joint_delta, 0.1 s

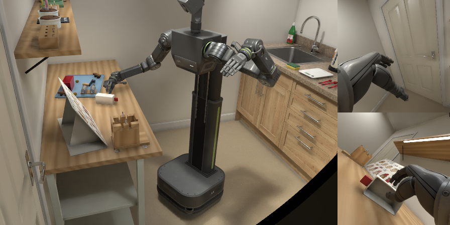R joints -15 41 15 79 141 -58 -105, 444 -394 63, 62 48 -62, 48 38 79, 25, tips 12 21 104, 20 58 105, 6 58 105, -8 33 55, -18 33 50. L joints 132 114 -89 118 84 -66 37, 390 501 451, 57 -25 -79, -79 -45 -42, 81, tips 13 10 103, 18 -89 104, 3 -90 105, -11 -90 102, -24 -88 86. Torso joints 810. Base. Camera 1423 1278 924, -60 -65 -47, -75 67 2

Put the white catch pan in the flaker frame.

R514497488502493512505501t500500500i500500500m500500501r500500499l500500500 B500500500
